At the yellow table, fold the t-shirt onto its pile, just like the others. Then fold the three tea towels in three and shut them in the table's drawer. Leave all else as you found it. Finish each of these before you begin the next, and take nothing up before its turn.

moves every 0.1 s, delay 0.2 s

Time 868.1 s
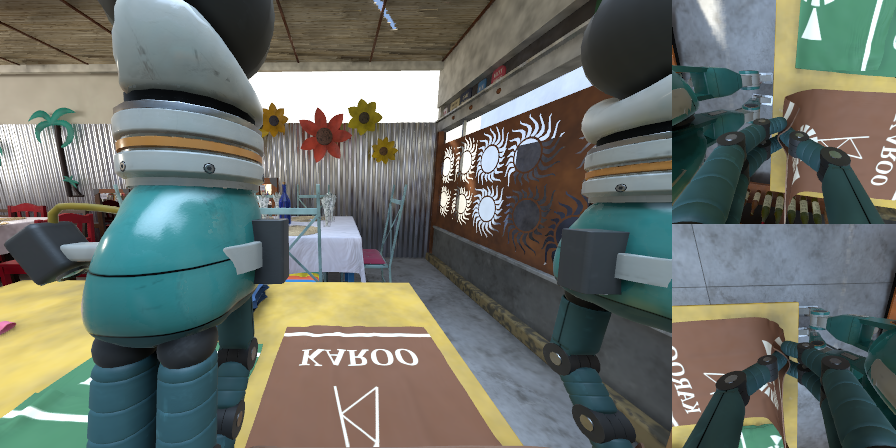C510 R541540277500599489500489401000t500496646i512505647m488504646e595432267 L482538277500599489500511599000t500503646i512495647m488495648e428429275 E500510

R500510505498500500500 L500510505498500500500
R500506503499500500500 L500506503498500500500
R500503502 L500503502
hold
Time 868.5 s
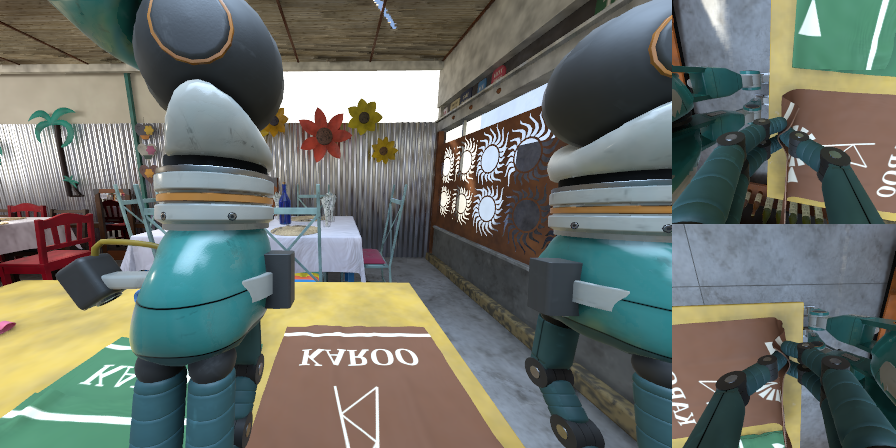C510 R541544279500599487500487401000t500496646i512505647m488504646e594436270 L482541279500599486500514599000t500503646i512495647m488495648e428434277 E500510

R500500500
hold
hold
R500499502499500500500 L500499502
R500498505498500500500 L500498505499500500500
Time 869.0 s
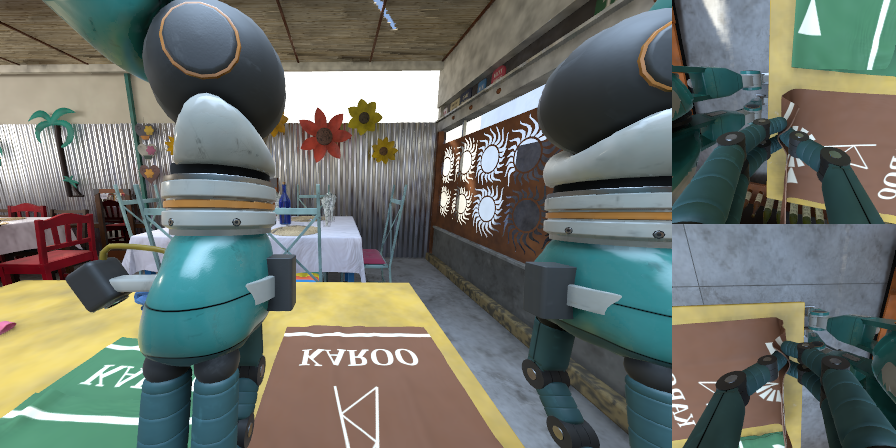C510 R541544279500599487500487401000t500496646i512505647m488504646e594436270 L482542279500599486500514599000t500503646i512495647m488495648e428434278 E500510

R500498509498500500500 L500498508498500500500
R500498512497500500500 L500498511497499500500
R500498514496500500500 L500497514496500500500
R500498516495500500500 L500498517495500500500
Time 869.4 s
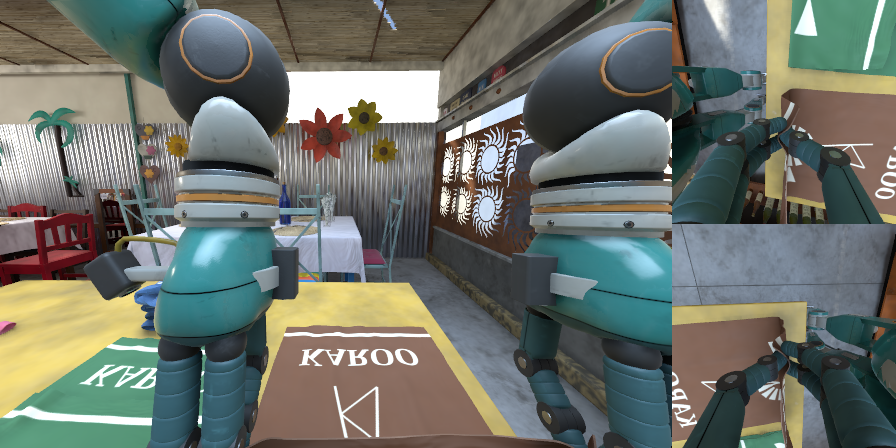C510 R541543283500598482500482402000t500496646i512505647m488504646e594438271 L482541283500598482500518598000t500503646i512495647m488495648e427436278 E500510

R500499518495500500500 L500500518495500500500
R500501519495500500500 L500501519495500500500
R500503519495500500500 L500503518495500500500
R500505518495500500500 L500505518495500500500
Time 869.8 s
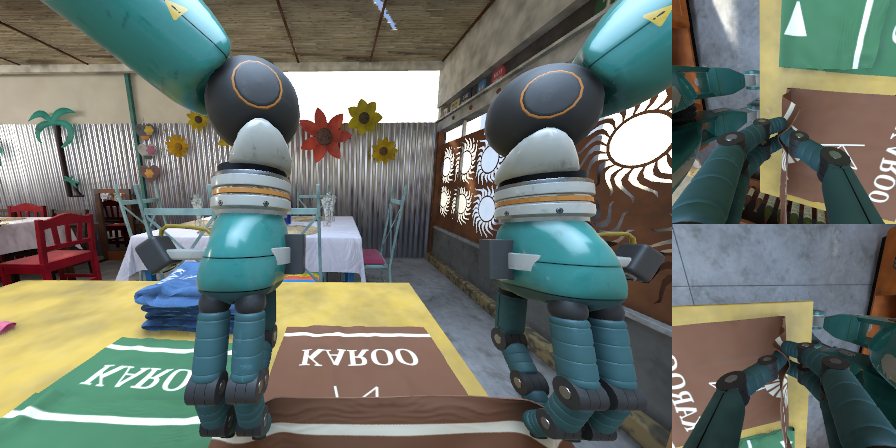C510 R541543291500597475500475403000t500496646i512505647m488504646e593442274 L482541291500597475500525597000t500503646i512495647m488495648e426441281 E500510

R500506517495500500500 L500507517495500500500
R501507517495500500500 L500508516495500500500
R500508516495500500500 L500509516495500500500
R500509516496500500500e488512509 L500509516495500500500
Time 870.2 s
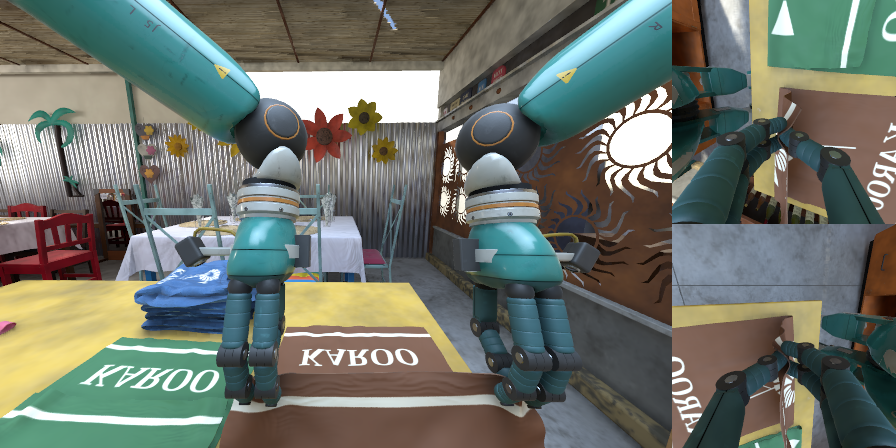C510 R541546298500594467500467406000t500496646i512505647m488504646e590448278 L482544298500595467500533595000t500503646i512495647m488495648e427449284 E500510

R500510516496500500500 L500510516496500500500
R500510515496500500500 L500511515496500500500
R500512513496500500500 L500513513496500500500
R501513513496500500500 L501513512496500500500m500523487
